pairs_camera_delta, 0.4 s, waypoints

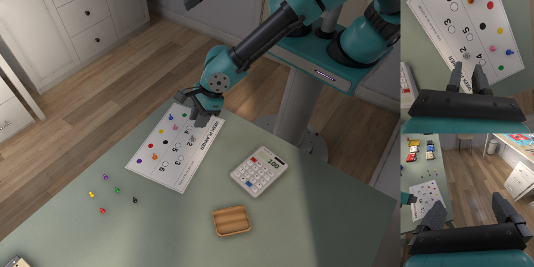R -71 -439 873, -76 65 -4, -63 -71 33, 94. L -6 -42 832, -32 74 59, -42 -67 62, 24. Camera 710, -4 -62 -79

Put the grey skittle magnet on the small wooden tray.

R: position x=+0 y=+0 z=+0 | L: position x=-17 y=+45 z=+34 rotation rx=+4.6 ry=+0.7 rz=-1.9
